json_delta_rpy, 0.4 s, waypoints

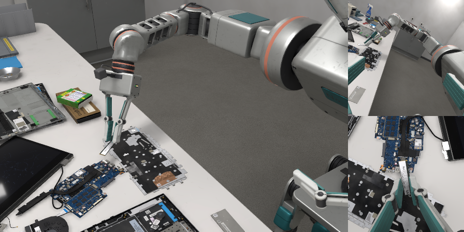R 691 -428 67, 40 29 -87, 59 -81 0, 15. L 505 107 275, -8 -99 -7, -96 6 27, 144. Camera 989 398 662, -44 -73 -53, -85 53 -2

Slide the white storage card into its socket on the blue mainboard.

{"right": {"position": {"x": 25.2, "y": 71.5, "z": -25.4}, "rotation": {"roll": -0.8, "pitch": 0.4, "yaw": -16.9}, "grip": 0.08}, "left": {"position": {"x": 0.1, "y": 0.0, "z": -0.1}}}
